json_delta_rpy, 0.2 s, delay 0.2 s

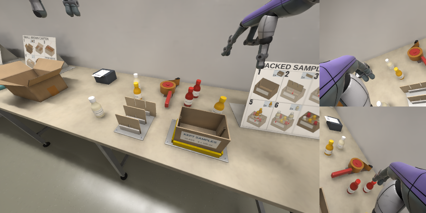R 479 -291 320, 0 0 -100, 99 16 0, 96, tips 15 -12 123, 23 106 124, 6 106 125, -10 40 66. L 489 150 425, 1 0 -100, -100 7 -1, 84, tips 15 4 124, 23 -93 126, 6 -97 125, -10 -40 66. Base. Head -7 41. Camera 182 -11 417, 75 -10 -66, -13 -99 0

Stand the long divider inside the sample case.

{"left": {"position": {"x": 18.0, "y": -18.9, "z": -41.6}, "rotation": {"roll": 0.2, "pitch": -0.9, "yaw": -3.9}, "grip": 0.49, "thumb": {"thumb_x": 0.0, "thumb_y": -9.0, "thumb_z": 0.0}, "index": {"index_x": 0.5, "index_y": 6.7, "index_z": 0.0}, "middle": {"middle_x": 0.0, "middle_y": 7.7, "middle_z": 0.0}}}
